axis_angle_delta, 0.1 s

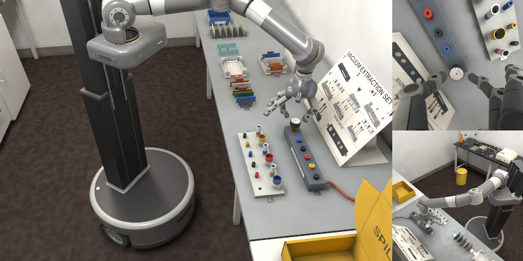R 742 180 124, 1 -1 -100, -99 -16 -1, 48, tips 0 -37 176, 30 110 168, 0 35 178, -30 111 168. Base. Camera 1005 -917 1006, -42 62 -67, 84 54 -3

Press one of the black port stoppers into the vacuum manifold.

position: -0.7 -0.2 0.7; rotation: -0.52 -0.35 0.78 3.2; gripper: 4.9; thumb: 0.0 0.0 0.0; index: 0.0 1.2 -0.9; middle: 0.0 0.1 0.0; ring: 0.0 1.3 -1.0
base: 0.0 0.0 0.0
